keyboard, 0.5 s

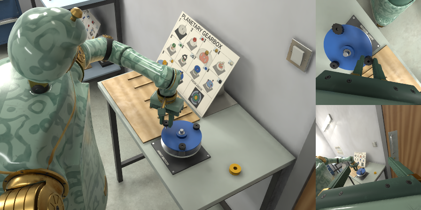R 140 549 267, 32 7 94, 94 6 -33, 110. L 35 940 904, 0 100 0, -89 0 45, 24. Base. Camera 1867, 0 69 73, 100 0 0

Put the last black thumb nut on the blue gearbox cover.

L> d2 f10 w2 x12
